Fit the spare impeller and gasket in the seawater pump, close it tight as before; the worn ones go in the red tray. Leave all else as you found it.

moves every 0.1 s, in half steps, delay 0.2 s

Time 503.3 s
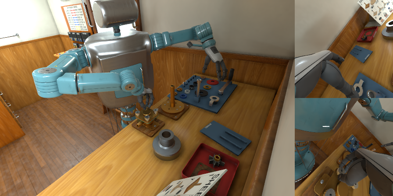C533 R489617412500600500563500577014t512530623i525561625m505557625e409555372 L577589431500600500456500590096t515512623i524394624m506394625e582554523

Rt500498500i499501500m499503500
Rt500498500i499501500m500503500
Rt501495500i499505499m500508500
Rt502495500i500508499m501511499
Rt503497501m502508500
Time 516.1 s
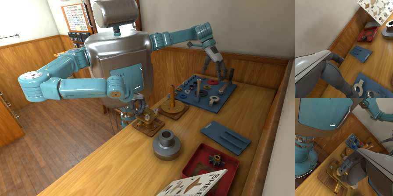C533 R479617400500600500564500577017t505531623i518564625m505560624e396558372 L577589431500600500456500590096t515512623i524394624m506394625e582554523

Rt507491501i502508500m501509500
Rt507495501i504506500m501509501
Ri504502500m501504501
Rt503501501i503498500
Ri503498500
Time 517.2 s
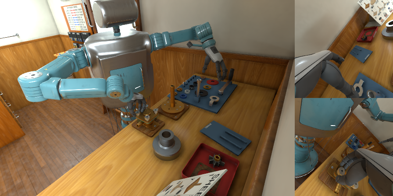C533 R478617400500600500564500577031t515524625i524570625m506570625e396558372 L577589431500600500456500590096t515512623i524394624m506394625e582554523

R503468497500496500500
R513476489500470500500
R523488481500442500500
R528494478500428500500
R529496475500426500500
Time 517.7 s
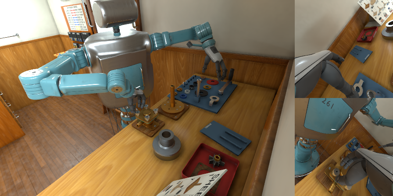C533 R481611398500600500546500589033t515523625i524571625m506571625e402557372 L577589431500600500456500590096t515512623i524394624m506394625e582554523

R533504472498416501500
R536510471498410501500
R529522475500426500500
R519530483500450500500
R507530491497474499500
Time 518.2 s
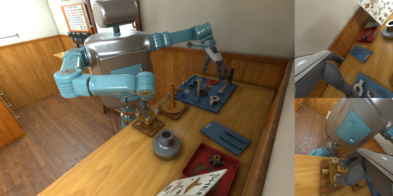C533 R489612391500600501475499597033t515523625i524571625m506571625e430560377 L577589431500600500456500590096t515512623i524394624m506394625e582554523

R503524497t500504500i500497500m500497500
R500514500t500506500i500495500m500495500
Ri500495500
Rt500505500i500495500m500496501
Rt500500499i500495500m500496501
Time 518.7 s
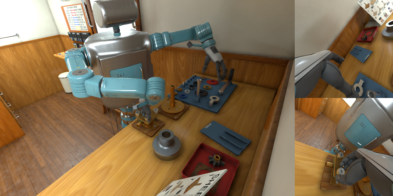C533 R490617390501600500464500593025t515526625i524567625m506566625e434562379 L577589431500600500456500590096t515512623i524394624m506394625e582554523

Rt500499500i500495500m500495500
R500500500i500495500m500494500
Ri500495500m500499499
Rt500509498i499496499m500496498
Rt502526491i498489495m500488494
Rt504539482i496482491m499481490
Rt503531487i497485493m499484492
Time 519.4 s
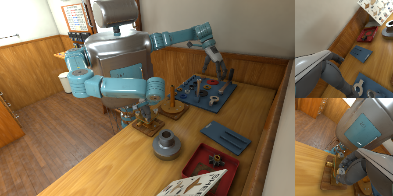C533 R490617390501600500464500593018t515528624i524560626m506561625e434562379 L577589431500600500456500590096t515512623i524394624m506394625e582554523

Rt503530488
Ri498484494
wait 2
R500500500500534500500
R500500500500568500500t503534485i496483493m499483491
R500500500500582500500t504532487i496484494m499484492e425494473
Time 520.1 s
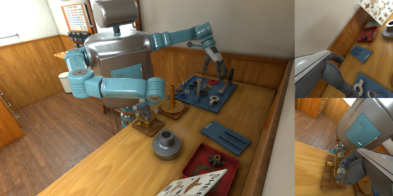C533 R490617390500600500473501596015t515530624i525559625m506560625e432562378 L577589431500600500456500590096t515512623i524394624m506394625e582554523

R502498499500578500500t508535484i496483493m498481490
R504498499502550499500t512539481i496482492m498477488
Rt516540479i496482491m500476487
R504498501499504498500t517539480i495481491m503478488
Rt518539480
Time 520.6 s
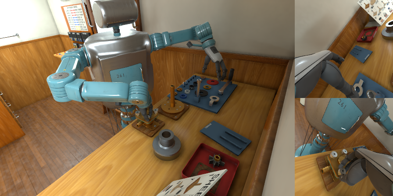C533 R490618390500600500524500597012t506532622i525557625m503561625e419562374 L577589431500600500456500590096t515512623i524394624m506394625e582554523

hold
R501498497500506500500t518540479i501476489m500481489
R495498498501534502500
R492498501501558502500i502474488m500489494
R492498501500544500500
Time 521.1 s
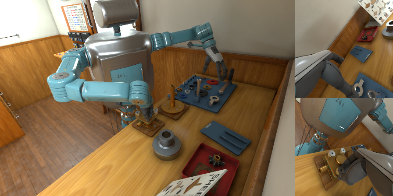C533 R491617390500600500535500594011t511532623i519562625m504553622e416561373 L577589431500600500456500590096t515512623i524394624m506394625e582554523

hold
Ri496473487m501493496
hold
Rt513529488i496479491m501495498
R489498506499500503500t505510497i500492497m500498499
Rt500499500i501500500m499500500
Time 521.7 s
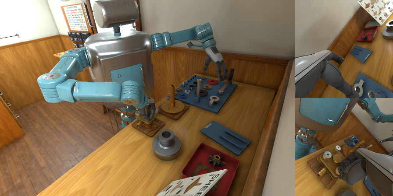C533 R492617389501600500552499585007t509534622i523562626m505551621e411561373 L577589431500600500456500590096t515512623i524394624m506394625e582554523

Rt500498500i501500500m500501500
R491500505t501498500i500501500m500501500
Rt501499500i500502500m500502499
Rt502495500i500505499m500507500
Rt505490501i499509499m500516501
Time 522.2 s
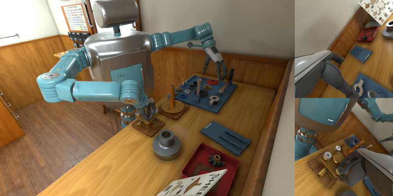C533 R491617389501600500553500585013t508531622i525564626m504554623e411560373 L577589431500600500456500590096t515512623i524394624m506394625e582554523

Rt506491502i499506500m500519503
Rt504496501i500503500m503514502
Rt502499501m503504502
Ri501503501m502498501
hold
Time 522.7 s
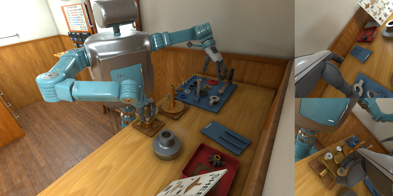C533 R490617390500600500553500585034t514522624i523569625m505574625e411560373 L577589431500600500456500590096t515512623i524394624m506394625e582554523

Ri501504501
Rt501501500
Rt501498500i501507501m500502500
R499492503t501492500i501514500m500508500
R499482503t500487500i501522500m500513500
R501466502t500484500i500529498m500517500
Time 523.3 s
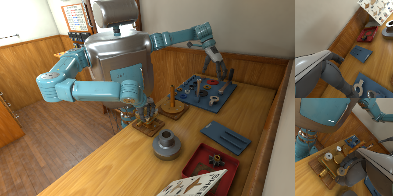C533 R490617390500600500553500585035t515521624i523570625m506572626e411560372 L577589431500600500456500590096t515512623i524394624m506394625e582554523

R500456500500494500500t500482500i500518499m500517500
R492462503500472500500t500482500i499512500m500518500
R486474509500448500500t500483498m500517499
R483480512500436500500i500504500
R481480513500430500500i500503499
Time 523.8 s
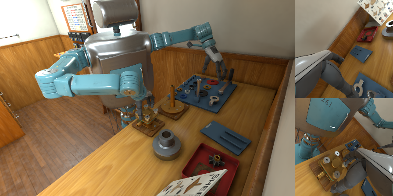C533 R489608391500600500535500594094t515493624i524603625m506601626e414556373 L577589431500600500456500590096t515512623i524394624m506394625e582554523

R475474515500414500500
R472468518498398501500
R471468521498390501500e560464521
R471468521498390501500e552430527
R470470519501390502500e545410533
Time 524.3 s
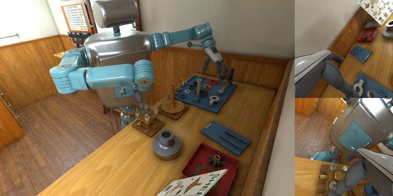C533 R483601395501600500463501593096t515488623i524605624m506606625e424554375 L577589431500600500456500590096t515512623i524394624m506394625e582554523

R470472519501388502500e531404536
R469474519500388500500e521404542
R469474519500390500500e506406542
R469476521500390500500e495416540
R471476521500390500500e483432531
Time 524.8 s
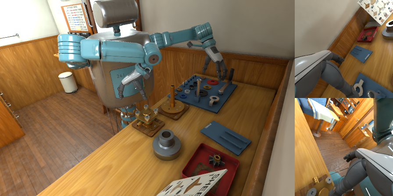C533 R474593400501600500400501506096t515488623i524606624m506606625e434527386 L577589431500600500456500590096t515512623i524394624m506394625e582554523

R470480519501388502500e470452517
R470480519501392502500e458454512
R474484515500406500500e453456512
R477486514500424500500e455470505
R486492509501452502500
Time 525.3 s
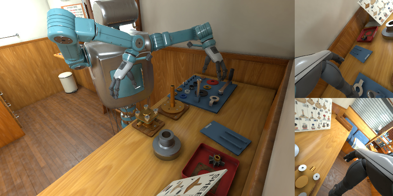C533 R467588405500600500434500425096t515488623i524606624m506606625e428515391 L577589431500600500456500590096t515512623i524394624m506394625e582554523

R495498504501478502500
R501500502500494500500
hold
hold
hold
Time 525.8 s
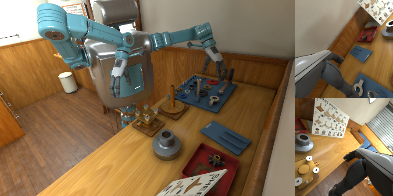C533 R465587407500600500460500408096t515488623i524606624m506606625e421511392 L577589431500600500456500590096t515512623i524394624m506394625e582554523

hold
hold
hold
hold
hold
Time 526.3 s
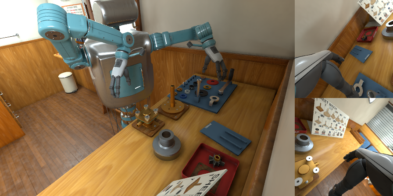C533 R465587407500600500459500409096t515488623i524606624m506606625e421511392 L577589431500600500456500590096t515512623i524394624m506394625e582554523

hold
hold
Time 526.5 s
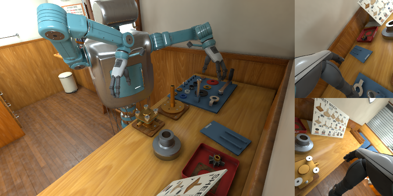C533 R465587406500600500459500409096t515488623i524606624m506606625e421511392 L577589431500600500456500590096t515512623i524394624m506394625e582554523

hold
hold
hold
hold
hold
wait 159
done
